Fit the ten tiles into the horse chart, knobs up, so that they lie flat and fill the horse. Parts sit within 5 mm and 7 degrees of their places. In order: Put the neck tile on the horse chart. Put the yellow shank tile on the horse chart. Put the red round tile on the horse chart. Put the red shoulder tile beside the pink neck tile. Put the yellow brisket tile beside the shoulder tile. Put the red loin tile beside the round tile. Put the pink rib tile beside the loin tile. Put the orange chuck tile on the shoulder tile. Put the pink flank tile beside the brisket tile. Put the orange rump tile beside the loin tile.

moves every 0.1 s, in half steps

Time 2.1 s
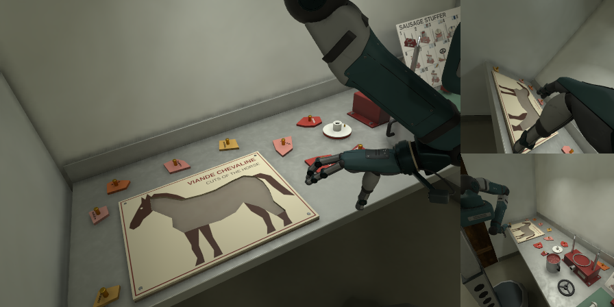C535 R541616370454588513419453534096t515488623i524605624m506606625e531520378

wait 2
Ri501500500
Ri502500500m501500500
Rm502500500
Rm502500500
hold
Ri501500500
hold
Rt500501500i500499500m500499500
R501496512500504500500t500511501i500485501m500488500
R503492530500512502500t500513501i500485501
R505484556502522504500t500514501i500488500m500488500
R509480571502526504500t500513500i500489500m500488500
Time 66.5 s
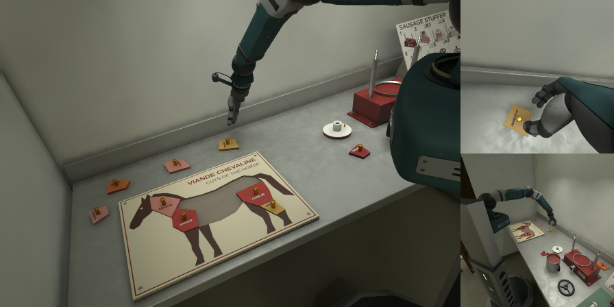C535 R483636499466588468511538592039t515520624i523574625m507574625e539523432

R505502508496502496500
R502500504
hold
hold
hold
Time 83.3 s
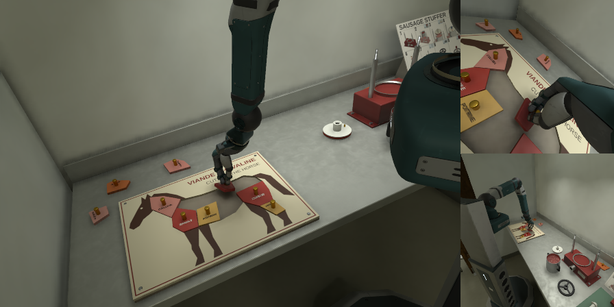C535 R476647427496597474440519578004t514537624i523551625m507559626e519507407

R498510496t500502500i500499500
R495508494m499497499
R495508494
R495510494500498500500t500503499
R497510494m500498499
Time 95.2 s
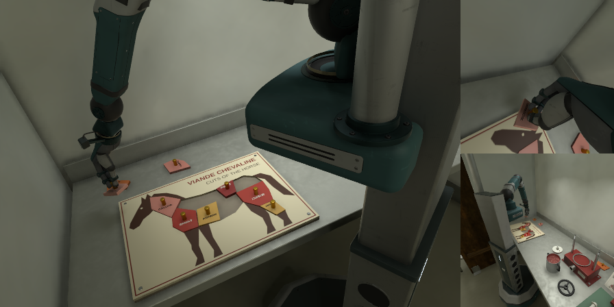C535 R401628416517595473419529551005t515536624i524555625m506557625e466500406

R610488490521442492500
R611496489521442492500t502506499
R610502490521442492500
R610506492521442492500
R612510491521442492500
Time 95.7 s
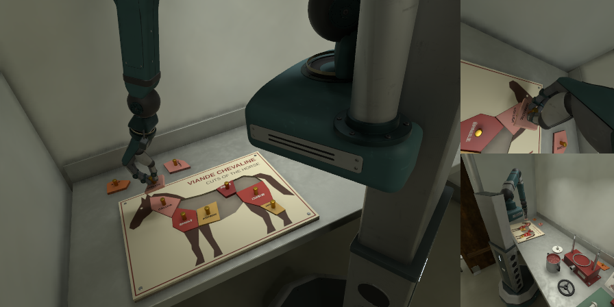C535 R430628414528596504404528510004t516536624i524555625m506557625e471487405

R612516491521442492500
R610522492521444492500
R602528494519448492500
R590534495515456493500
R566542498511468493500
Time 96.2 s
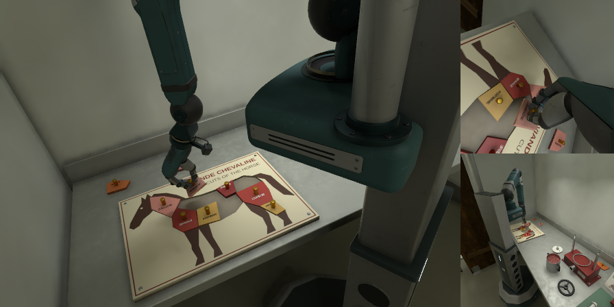C535 R455635414525591533410535472004t516536624i524555625m506557625e472487406

R544546498508478495500t502503499i499497499m500499499
R522538500504488498500
R510526499
R502514500m500499500
hold
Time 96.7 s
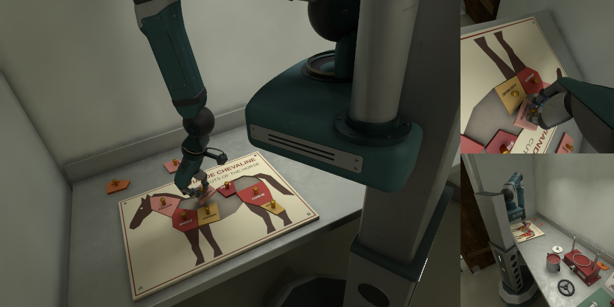C535 R460642414524590537413537467005t516536624i524555625m506557625e468495408

R500502500
hold
R500500502
hold
hold
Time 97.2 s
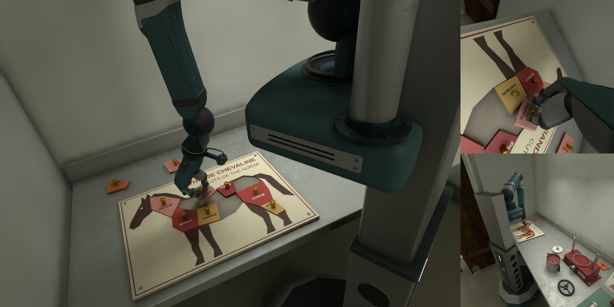C535 R460642414524590537413537467005t516536624i524555625m506557625e468496408

hold
R499508508501508506500t500503499m501500500
R499518514499514512500t500502499i499498500
R499520512499512510500
R501518506m499500500
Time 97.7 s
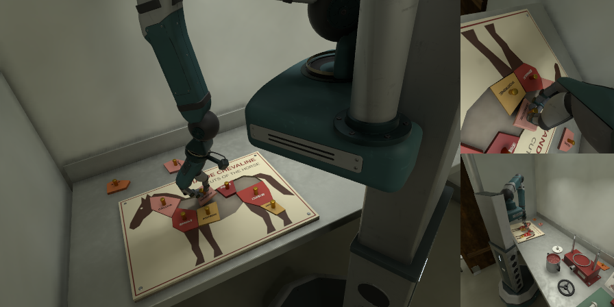C535 R459646416522591535409532473006t516535624i524555626m507557625e467499410

R502514500
R502512500
R502508500
R504508502
R506510503500502500500
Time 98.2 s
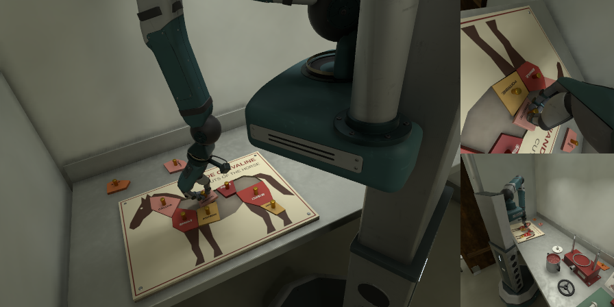C535 R460649416522591535409532473006t516535624i524555626m506557625e466502411

R505512506t501502500
R503512508500502500500
R503510508500502500500
R503508508500504500500
R503506506
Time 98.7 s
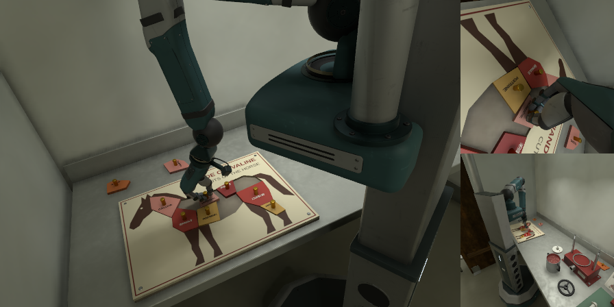C535 R461651418522591535408532476007t517534625i523554625m506558625e466505413

R502504504
R502502504
R507502505
R511502507502500500500
R515502509t499503499
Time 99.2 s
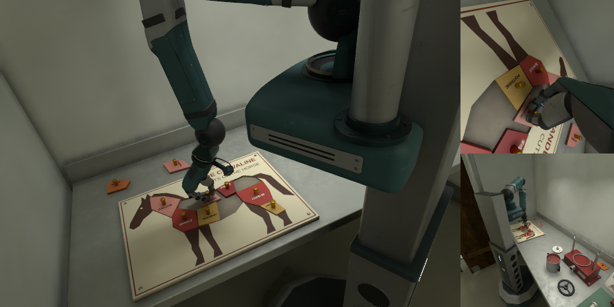C535 R462652418522591535408532476007t517534625i523554625m506558625e466506414

R513500509
R511500507
R507502507
R505502506
hold
hold
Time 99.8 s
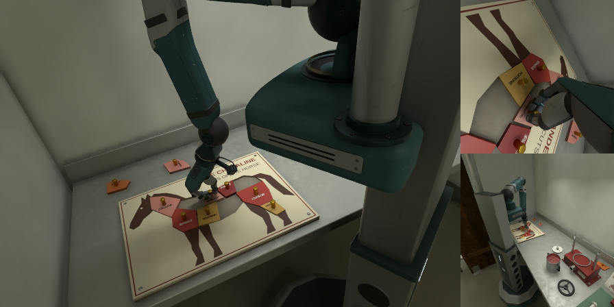C535 R464652419523591536408532476007t517534625i524554625m506558625e467506415

R500498504t499502500i500500499
R500496504t500501500i500500501
R500490504t500498500i500502500m500502500
R500482504t500495500i500504500m500505500
R500472502t500489500i501513500m500511500
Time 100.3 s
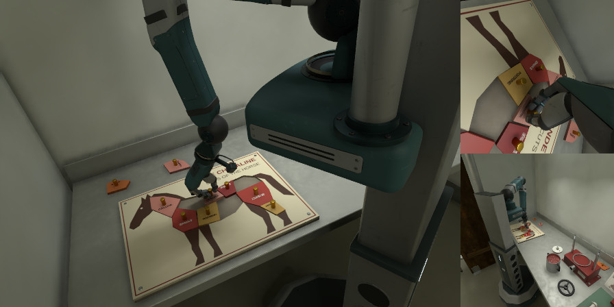C535 R464649420523591536408532476011t517532625i524556625m506560625e467504415

R498462502500500502500t499486500i500516500m500514500
R486446503505500514500t499491499i500515499
R469440509509500527500i499508499
R443452515515502547500i500503500
R420470524518502561500
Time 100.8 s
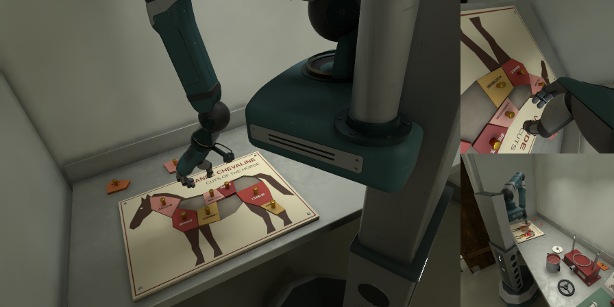C535 R457637421506591541404516479039t516520624i524574625m506574625e470496413

R402486527518502563500
R390494531515502557500
R382498531508502543500
R374500532503502528500
R371500534495502509500
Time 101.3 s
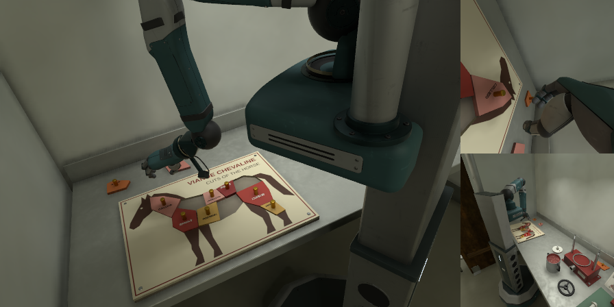C535 R427635430471581550404477481039t516520624i524574625m506574625e466508414

R367500535489502493500
R365496535486502479500
R369496535481504468500
R374496532478504460500
R384498529480504456500
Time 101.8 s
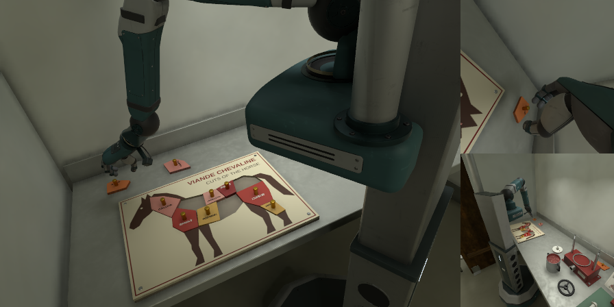C535 R394635439490591539401495486039t516520624i524574625m506574625e465508413

R406498523482504460500
R425498517485504465500
R445498511490502475500
R464498505493502485500
R482498502497500492500
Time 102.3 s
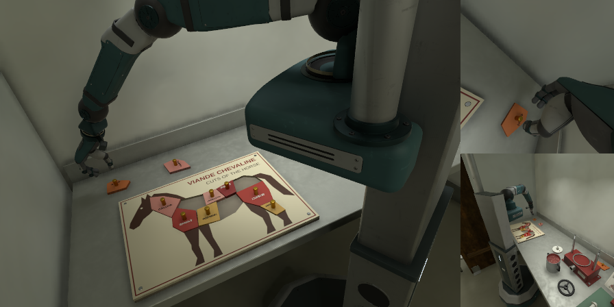C535 R377635443517594528403521488039t516520624i524574625m506574625e463526413

R492498503500500496500
hold
hold
R500500498
hold
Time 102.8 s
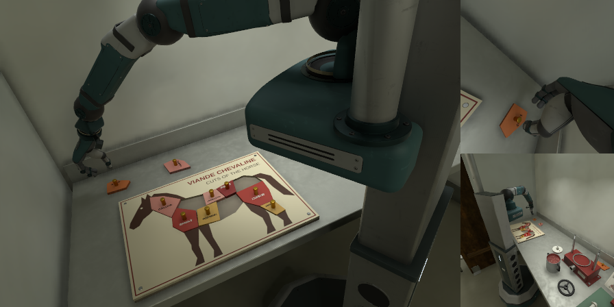C535 R376635443519594527403523488039t516520624i524574625m506574625e463528413

hold
hold
R503520508500504500500t499505500i500495500m500495500
R505542514498506500500
R510560517498508500500i500495500m500495500
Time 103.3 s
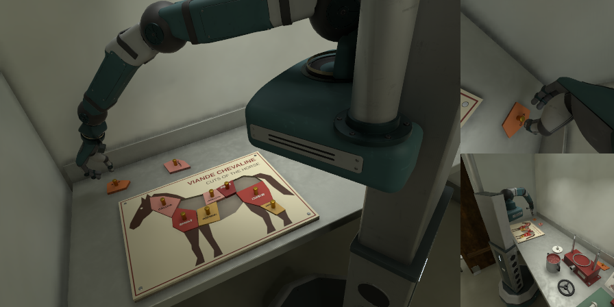C535 R377640445520595526403523490031t515524624i524570625m506570625e463532414

R510564519498508502500t500503500i500495500m500495500
R512560519t500503500i500495500m500495500
R509548515500504502500t500503500i500495500m501495500
R507534509t500503500i500495500m501495500
R505522506t500503500i500495500m500495500
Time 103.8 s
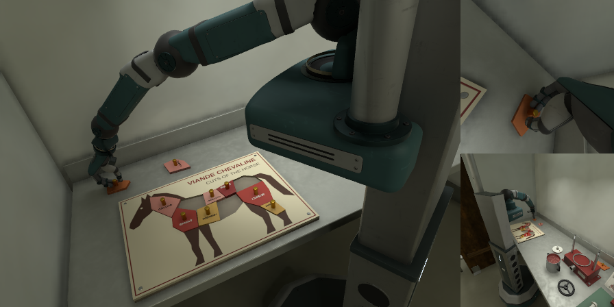C535 R379653448520595524403522494019t515528624i524562625m507562625e466547415

R502510504500500500500t500503500i500495500m500495500
Rt500504500i500495500m500495500
Rt500504500i500496500m500495500
R502502502t500504500i500495500m500494500
Rt500504500i500496500m500494500
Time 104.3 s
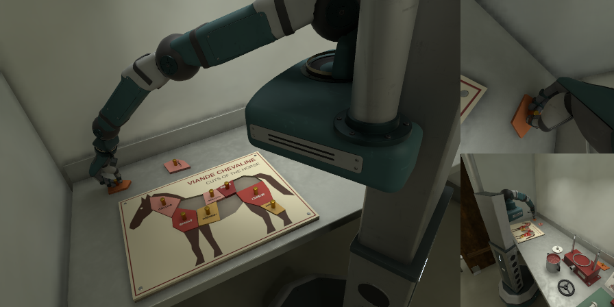C535 R380654449520595525403522494008t515532624i524554625m507555626e466548415

Rt500502500i499500500m500499499
Rt501507498i499500499m499498498
Rt501509497i499499499
hold
Rt500505499i500497500m500496499
R500500500
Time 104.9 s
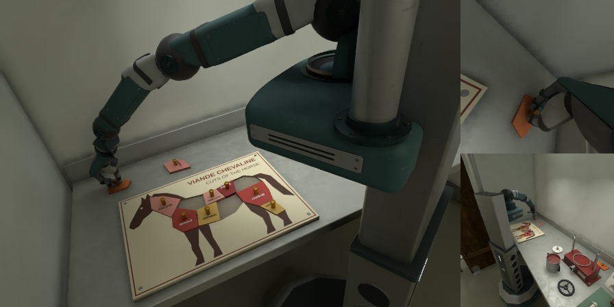C535 R380654449520595525403522494006t515533624i523554625m506555626e466548415

R500496500
R500488500t500507498i500499499
R500470500
R504452500498506498500
R512430497490518497500
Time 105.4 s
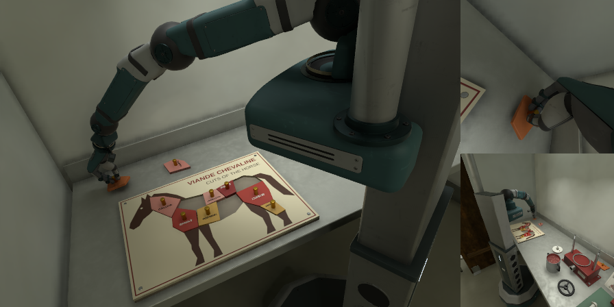C535 R380648448520595524403522495005t515534624i524554625m506555626e465540416

R526420494482534496500i499497499m500496498
R537426488475550494500
R549442485469564491500t500506498m500495497
R553458485467572489500
R555470483469576487500
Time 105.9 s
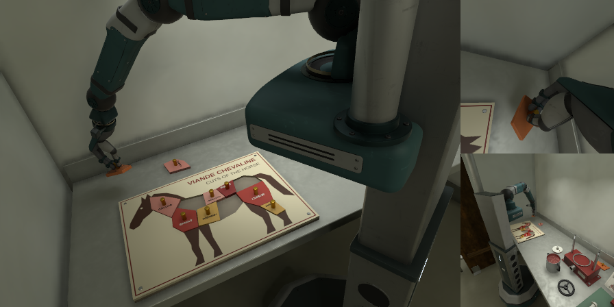C535 R390632444529595491411530533005t515534624i524553625m507554626e465517418

R557480483470576485500
R559486482474576484500
R561490482476578482500
R560494480478578482500
R560496478482576480500
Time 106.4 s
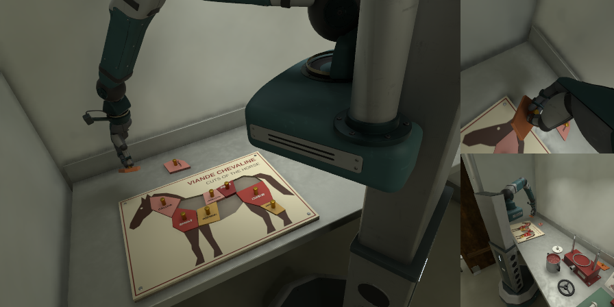C535 R405628438520585452455552573005t515534624i524553625m507554626e468506419

R562500478484576477500
R564500476488576477500
R564502474492578475500
R564502474493578473500
R564504472497576470500
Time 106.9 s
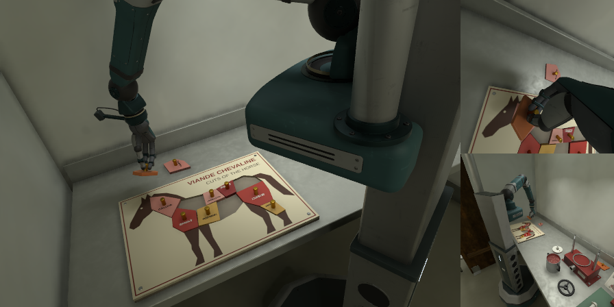C535 R420628431496578438521562576005t515534624i524553625m507554626e470500418

R561504470501574470500
R561506468505574467500
R561508466509572465500
R559510466513572465500
R557514466517570464500
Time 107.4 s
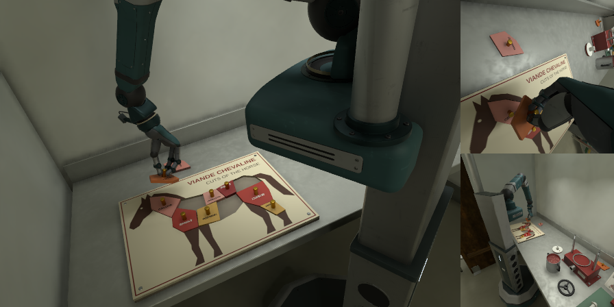C535 R436630423481585451578544544005t515534624i524553625m507554626e470498416

R555520465520568462500
R549528467522562462500
R544536472525554465500
R534546479522540474500
R525552486516528480500
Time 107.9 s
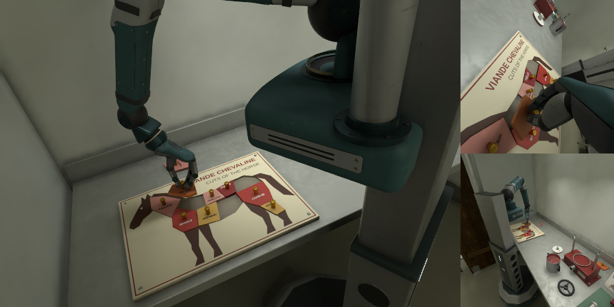C535 R448639417489597478599512502005t515534624i524553625m507554626e465506411

R513544493509514489500
R506532497504506496500
R502518502
hold
hold
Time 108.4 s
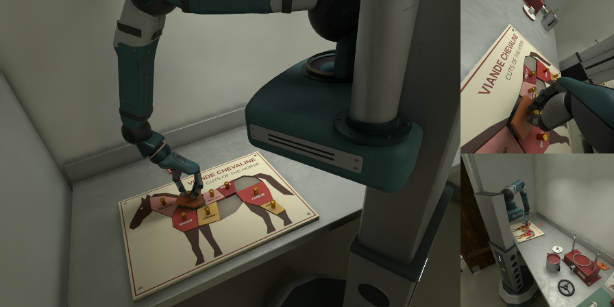C535 R450646416493598482600506495005t515534624i524553625m507554626e463514411

R498500500
hold
hold
R502508502492492499500t499505499
R504516504484484498500i500498500
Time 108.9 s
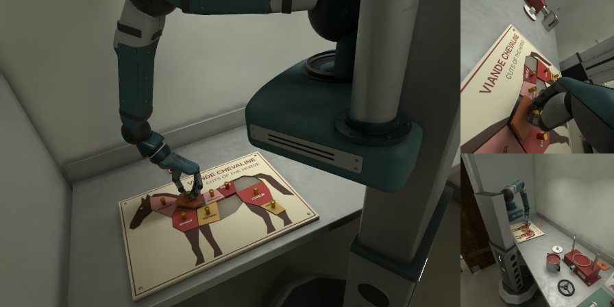C535 R450647416493598480600506497005t515534624i524553625m507554626e463515411

R504520504488486497500t499504499i500499500m499496498
R500518502t499504499
R500514500
R500508500500500500500t499503499
R500506502m500497499
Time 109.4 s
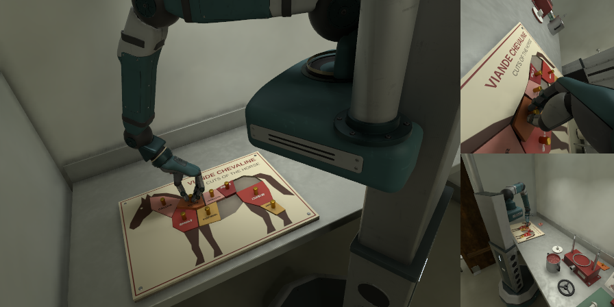C535 R450651416496597474600505503005t514533624i524553625m506554625e463519412

R500506502m500498499
R500508502
R500508500t501504500
Ri500501500
R500508498
R500510498t501504499
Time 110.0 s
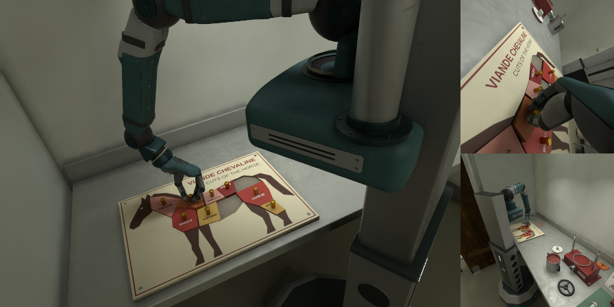C535 R450651416496597475600505503005t514533625i524553625m506554625e463520412

R500510498
hold
R500512498
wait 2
R500506500502504498500
R500502500506508497500
R500500502506508497500
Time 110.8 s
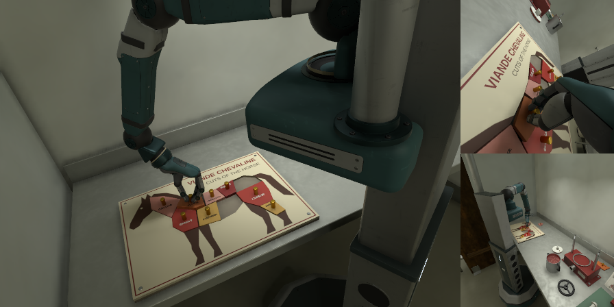C535 R450651416496597477600504500005t514534624i524553625m506554625e463520412

R500500504504506500500t501503499i500499500
R500504504504504500500
R500506504502504500500
R500506502
R500506500500500500500
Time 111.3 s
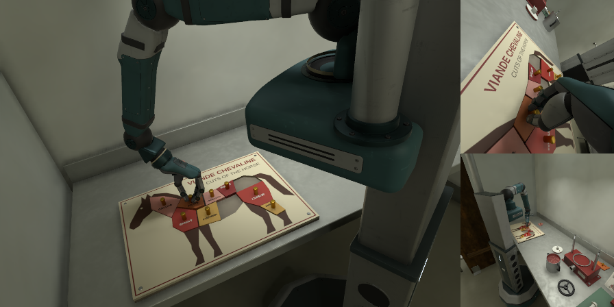C535 R450652417496598479600503497006t515533624i524553625m506554625e463520412

R500506500
R500504500
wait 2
Rt500502500m500499500
R500500500t499500500m500499500
R500496500t500498500i500502500m500502500
R500490500t500496500i500505500m500504500
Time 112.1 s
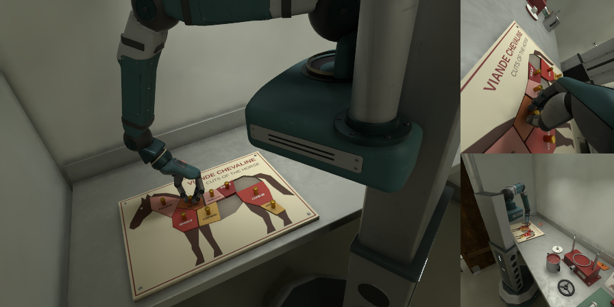C535 R450652416496598480600503497007t515532625i524553625m506555625e463520412

R500476502t500490500i501513500m500512500
R500464500498498502500t500487500i500515500m500517500
R497450494495488511500t500491500i500515501m500515500
R497444486492476521500t500496500m500508500
R492450477489462535500i500505500
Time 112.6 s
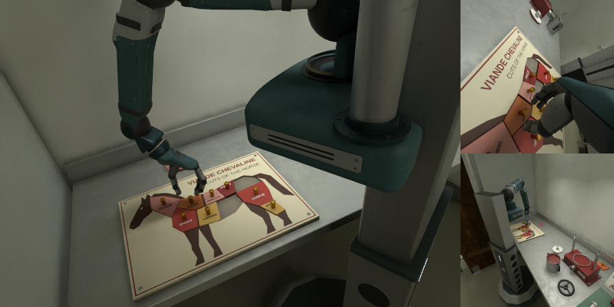C535 R449642415490597476599511505039t515519625i524572626m506573625e465508411

R489464471488450543500
R485474469488442547500
R483480469493438549500
R483482469497436549500
R483484467500436546500
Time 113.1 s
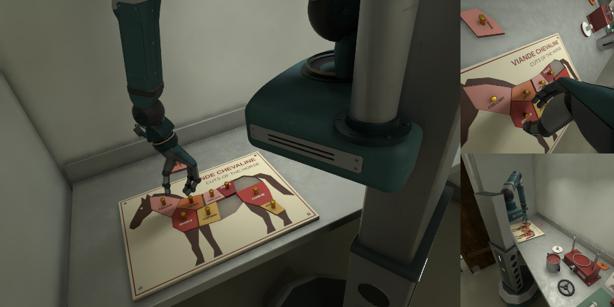C535 R445635406469585457572550549040t515519625i524574625m506574625e469491405

R481486466504434544500
R481486466508434543500
R478486464512434543500
R478488464516436543500
R478488462520436542500
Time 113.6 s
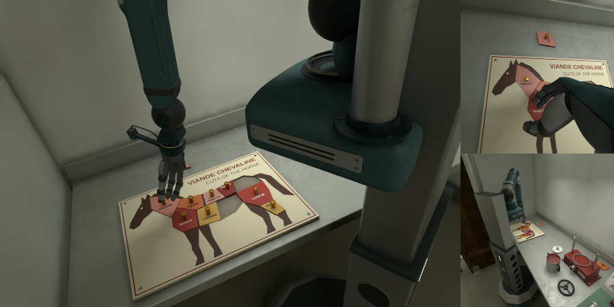C535 R439631397468577445509560579040t515519625i524574625m506574625e471487399

R478486462524438542500
R478486460526438542500
R478488458530440541500
R478488458534442541500
R478488456536444541500
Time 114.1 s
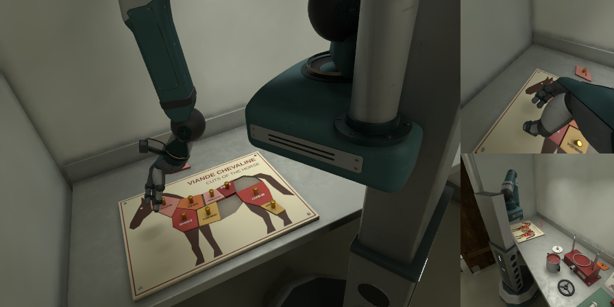C535 R434627387470580448446531578040t515519625i524574625m506574625e468490393

R480488456538446543500
R480488456542448544500
R482488454544450544500
R482488454547454546500
R482490454547458548500
